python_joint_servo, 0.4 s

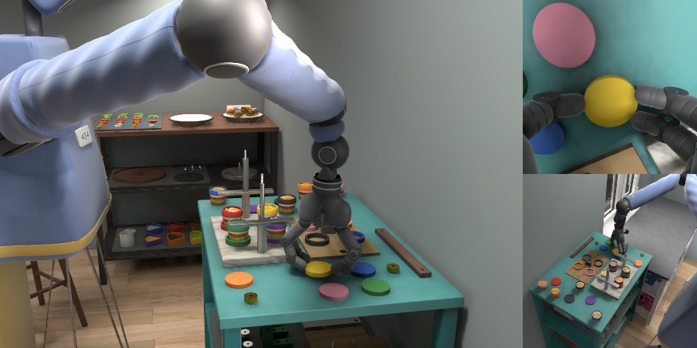R joints 116 43 -124 116 -68 13 4, 676 -257 20, -5 3 -100, -90 43 6, 48, tips 0 -37 161, 15 34 161, -15 34 161. Torso joints 615. Base. Camera 454 -1282 530, 9 96 -27, 100 -9 0
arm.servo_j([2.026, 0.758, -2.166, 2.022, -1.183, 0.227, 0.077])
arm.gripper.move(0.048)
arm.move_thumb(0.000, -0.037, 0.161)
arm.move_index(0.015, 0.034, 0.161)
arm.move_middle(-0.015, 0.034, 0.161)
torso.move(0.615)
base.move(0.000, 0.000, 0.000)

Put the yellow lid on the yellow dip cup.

arm.servo_j([2.124, 0.687, -2.132, 1.991, -1.227, 0.357, -0.100])
arm.gripper.move(0.033)
arm.move_thumb(0.000, -0.023, 0.157)
arm.move_index(0.015, 0.022, 0.156)
arm.move_middle(-0.015, 0.022, 0.157)
